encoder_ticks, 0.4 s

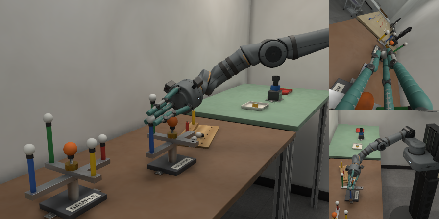R joints 80 -91 96 28 79 67 -50, 671 212 985, 34 91 -22, 10 20 97, 22. Torso joints 842. Base. Camera 327 1143 1253, 30 -92 -24, -95 -31 0
2953,1014,3144,2369,2946,2805,1481,22,842,0,0,2048

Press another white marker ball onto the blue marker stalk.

2968,996,3121,2390,2930,2788,1502,44,841,0,0,2048
